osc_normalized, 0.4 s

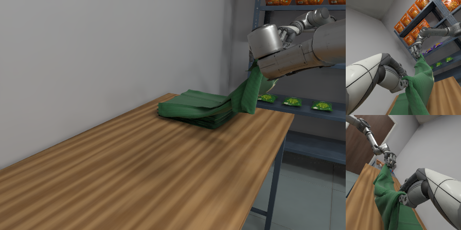R 676 -183 319, 19 49 -85, 31 79 53, 0, tips 18 44 133, 26 61 136, 6 60 136, -11 53 132. L 659 113 318, 26 -59 -77, -30 70 -64, 1, tips 18 -44 133, 25 -61 135, 6 -62 135, -11 -56 131. Base. Camera 370 1051 475, 54 -76 -36, -82 -58 0

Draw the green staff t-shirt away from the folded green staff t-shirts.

[0.003, 0.000, -0.001, 0.000, 0.000, 0.000, 1.00, 0.000, 0.000, 0.000, 0.000, 0.000, 0.000, 0.000, 0.000, 0.000, 0.000, 0.000, 0.000, 0.003, 0.001, -0.001, 0.000, 0.000, 0.000, 0.99, 0.000, 0.000, 0.000, 0.000, 0.000, 0.000, 0.000, 0.000, 0.000, 0.000, 0.000, 0.000, 0.006, 0.000, 0.000]
